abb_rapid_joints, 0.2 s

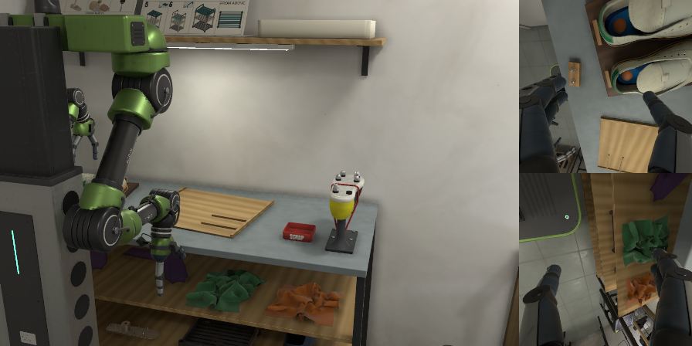R joints 0 -49 136 0 -105 0, 181 -220 769, 37 0 -93, 93 0 37, 126, tips 0 -75 146, 12 74 147, -12 74 147. L joints 10 18 123 10 -110 166, 511 293 1004, -13 5 -99, 98 -15 -14, 110, tips 0 64 146, 12 -63 146, -12 -63 146. Torso joints 593. Base. Camera -1053 -858 1498, 92 27 -29, 28 -96 1
T_ROB_R: MoveAbsJ [-0.1,-48.8,135.6,0.1,-104.8,0.2], vmax, fine, tool0;
T_ROB_R: g_MoveTo 126.1;
T_ROB_R: Set_thumb [0.0,-74.9,145.6];
T_ROB_R: Set_index [11.5,73.7,146.7];
T_ROB_R: Set_middle [-11.5,73.7,146.7];
T_ROB_L: MoveAbsJ [10.4,18.4,123.1,9.6,-110.3,166.1], vmax, fine, tool0;
T_ROB_L: g_MoveTo 109.8;
T_ROB_L: Set_thumb [0.0,64.2,145.8];
T_ROB_L: Set_index [11.5,-62.7,146.3];
T_ROB_L: Set_middle [-11.5,-62.7,146.3];
Set_torso [593.2];
Set_base [0.0,0.0,0.0];

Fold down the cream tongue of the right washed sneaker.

T_ROB_R: MoveAbsJ [-0.2,-48.7,135.5,0.1,-104.9,0.3], vmax, fine, tool0;
T_ROB_R: Set_thumb [0.0,-74.8,145.6];
T_ROB_R: Set_index [11.5,73.6,146.8];
T_ROB_R: Set_middle [-11.5,73.6,146.8];
T_ROB_L: MoveAbsJ [11.1,15.7,130.1,10.0,-110.7,166.4], vmax, fine, tool0;
T_ROB_L: g_MoveTo 110.3;
T_ROB_L: Set_thumb [0.0,63.8,145.2];
T_ROB_L: Set_index [11.5,-63.0,146.3];
T_ROB_L: Set_middle [-11.5,-63.0,146.3];
Set_base [0.0,0.3,0.0];
